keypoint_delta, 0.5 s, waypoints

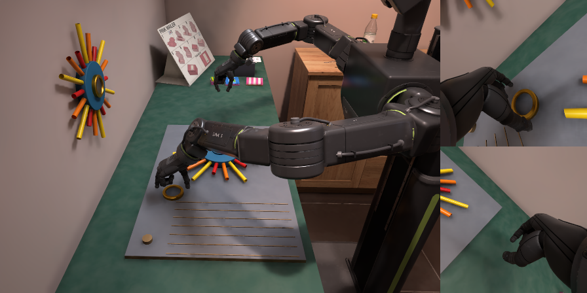R 14 497 1163, 0 100 0, -100 0 2, 12, tips 12 22 104, 13 57 105, 6 37 62, -8 34 56, -18 33 50. L -134 591 705, 0 100 0, 100 0 -2, 51, tips 12 4 104, 12 -82 105, 5 -37 62, -9 -34 55, -18 -33 50. Base. Camera 635, 0 55 84, 100 0 0

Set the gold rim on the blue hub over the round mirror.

R500500500500500499500500499t500500500i500499500m500500500r500500499l500500500 L499519499491500501511500500t500492500i500507500m500500500r500500499l500500500 B500500500
